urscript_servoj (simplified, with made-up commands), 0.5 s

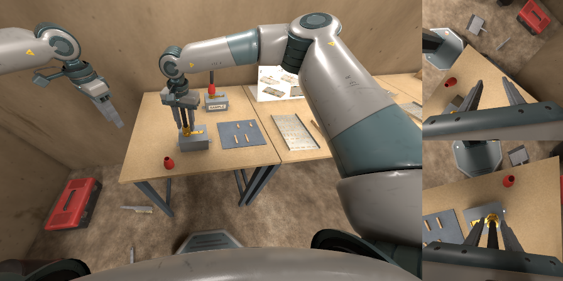R joints 103 8 -102 93 -77 79 -78, 569 61 115, 0 0 -100, 33 94 0, 46. L joints 110 55 -103 108 -78 90 -168, 570 328 171, 0 0 -100, 63 77 0, 56. Torso joints 684. Camera 132 -5 544, 63 -6 -77, -9 -100 0
right: servoj([1.8058, 0.1370, -1.7853, 1.6233, -1.3491, 1.3761, -1.3673])
right: rq_move(163)
left: servoj([1.9261, 0.9514, -1.8032, 1.8779, -1.3641, 1.5653, -2.9253])
left: rq_move(143)
set_torso([0.684])

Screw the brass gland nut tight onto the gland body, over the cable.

right: servoj([1.7996, 0.1380, -1.7770, 1.6212, -1.3532, 1.3862, -1.4807])
right: rq_move(243)
